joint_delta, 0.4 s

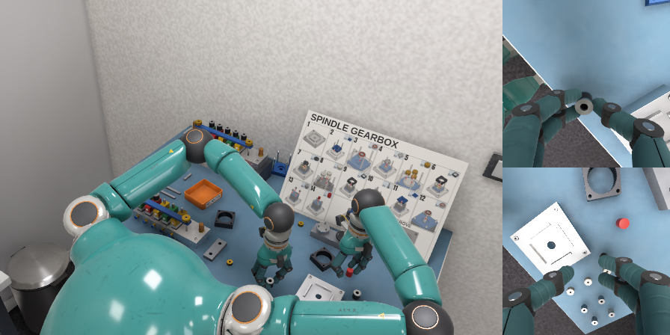R joints 136 102 -93 121 111 -92 75, 411 -330 113, 0 0 -100, 87 -49 0, 28, tips 0 -23 145, 12 22 147, -12 22 147. L joints 139 16 -82 97 -71 79 70, 307 -165 57, 0 -1 -100, 79 -62 1, 11, tips 0 15 145, 12 -13 146, -12 -13 147. Torso joints 377. Base. Camera -378 -455 1014, 69 38 -62, 53 -85 7

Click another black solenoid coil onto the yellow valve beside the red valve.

R500500500501500500500501t500501500i500500500m500500499 L509686515659546515570489t500491497i500507498m500508497
